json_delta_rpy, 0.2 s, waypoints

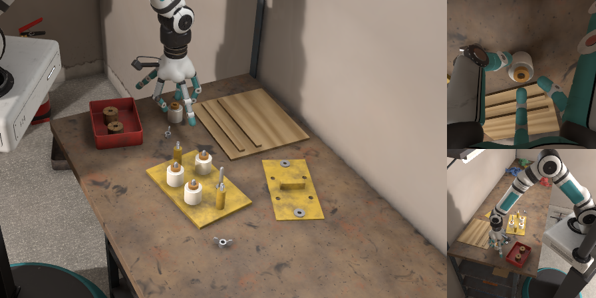R 414 349 56, 0 0 -100, 67 74 0, 51, tips 0 -34 147, 110 -35 132, 20 27 147, -20 28 147, -113 -37 129. Base. Camera 583 -946 948, -2 78 -62, 100 7 7

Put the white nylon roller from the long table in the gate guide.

{"arm": {"position": {"x": 0.6, "y": -0.1, "z": -6.5}, "thumb": {"thumb_x": 0.0, "thumb_y": 0.3, "thumb_z": 0.0}, "index": {"index_x": 3.0, "index_y": -0.8, "index_z": -3.2}, "middle": {"middle_x": -0.1, "middle_y": 0.1, "middle_z": 0.0}, "ring": {"ring_x": -0.2, "ring_y": 0.2, "ring_z": 0.0}, "little": {"little_x": 0.4, "little_y": 0.1, "little_z": 0.2}}, "base": {"forward": 0.0, "left": 0.1, "turn_left": 0.0}}
